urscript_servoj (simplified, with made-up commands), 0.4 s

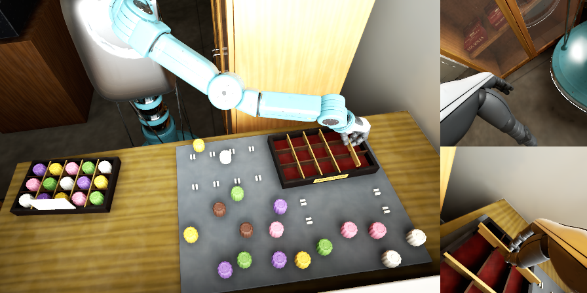R joints 53 42 -8 36 50 -52 -27, 594 -591 893, 6 -1 -100, 99 -14 6, 0, tips 15 39 125, 21 55 126, 4 54 125. L joints -25 22 -16 54 40 -3 -12, 40 350 493, -34 0 -94, -94 0 34, 96, tips 15 12 123, 21 -106 124, 4 -106 125. Torso joints 340. Base. Camera 78 -991 1642, 13 57 -81, 95 -31 -6
right: servoj([0.9298, 0.7390, -0.1370, 0.6347, 0.8755, -0.9146, -0.4650])
right: rq_move(255)
right: set_thumb([0.015, 0.039, 0.125])
right: set_index([0.021, 0.055, 0.126])
right: set_middle([0.004, 0.054, 0.125])
left: servoj([-0.4317, 0.3884, -0.2836, 0.9376, 0.6959, -0.0565, -0.2180])
left: rq_move(0)
left: set_thumb([0.015, 0.012, 0.123])
left: set_index([0.021, -0.106, 0.124])
left: set_middle([0.004, -0.106, 0.125])
set_torso([0.340])
set_base([0.000, 0.000, 0.0000])

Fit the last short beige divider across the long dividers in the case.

right: servoj([0.9161, 0.7278, -0.1327, 0.6057, 0.9003, -0.8729, -0.5563])
right: set_thumb([0.016, 0.047, 0.122])
right: set_index([0.021, 0.050, 0.124])
right: set_middle([0.004, 0.051, 0.124])
